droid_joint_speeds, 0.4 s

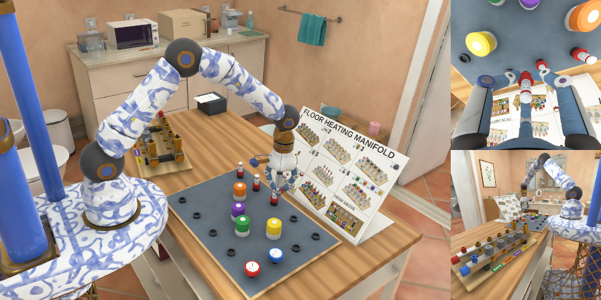R joints 4 38 -20 93 17 51 -74, 541 -158 110, 2 1 -100, 73 68 2, 22, tips 0 -18 146, 16 9 146, -18 10 146. Torso joints 592. Base. Camera -97 -818 801, 47 71 -52, 84 -54 1

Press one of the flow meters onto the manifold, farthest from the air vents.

[-0.43, -0.35, 0.05, 0.50, -0.14, -0.19, 0.03, 0.95, 0.000, 0.000, 0.000, 0.000, 0.000, 0.000, 0.000, 0.000, 0.000, 0.000, 0.000, 0.000, 0.000]
